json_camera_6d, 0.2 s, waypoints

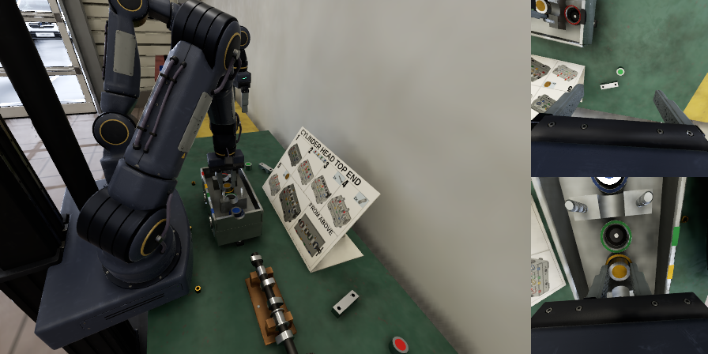R -132 26 830, -5 82 58, -94 16 -31, 32. L -104 -280 924, -5 81 58, -46 -53 71, 110. Base. Camera 629, 5 -81 -58
{"right": {"position": [-0.132, 0.026, 0.830], "rotation": [0.341, 0.557, -0.757, -0.939, 0.157, -0.307], "gripper": 0.032}, "left": {"position": [-0.104, -0.280, 0.924], "rotation": [-0.884, 0.230, -0.407, -0.465, -0.532, 0.708], "gripper": 0.110}, "base": [0.000, 0.000, 0.000]}

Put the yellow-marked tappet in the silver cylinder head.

{"right": {"position": [-0.133, 0.029, 0.833], "rotation": [0.341, 0.559, -0.755, -0.938, 0.156, -0.308], "gripper": 0.019}, "left": {"position": [-0.104, -0.280, 0.924], "rotation": [-0.884, 0.230, -0.408, -0.465, -0.532, 0.708], "gripper": 0.110}, "base": [0.000, 0.000, 0.000]}
